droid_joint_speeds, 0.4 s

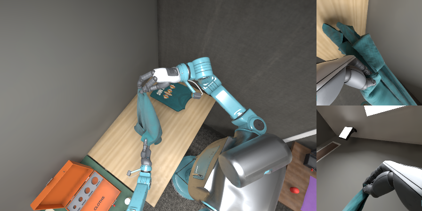R joints 101 16 -33 89 60 -65 22, 489 2 905, 56 60 -58, 39 43 82, 0, tips 13 35 125, 21 48 125, 2 52 125. L joints 105 45 -146 115 88 53 173, 455 92 506, 33 -64 69, -32 61 72, 0, tips 16 -39 125, 21 -51 126, 4 -47 125. Torso joints 501. Base. Camera 279 205 1385, 25 -34 -91, -83 -55 -2

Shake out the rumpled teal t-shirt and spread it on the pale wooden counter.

[0.00, 0.00, 0.00, 0.00, 0.00, 0.00, 0.00, 1.00, 0.000, 0.000, 0.000, 0.000, 0.000, 0.000, 0.000, 0.000, 0.000, 0.00, 0.00, 0.00, 0.00, 0.00, 0.00, 0.00, 1.00, 0.000, 0.000, 0.000, 0.000, 0.000, 0.000, 0.000, 0.000, 0.000, 0.000, 0.000, 0.000, 0.000]
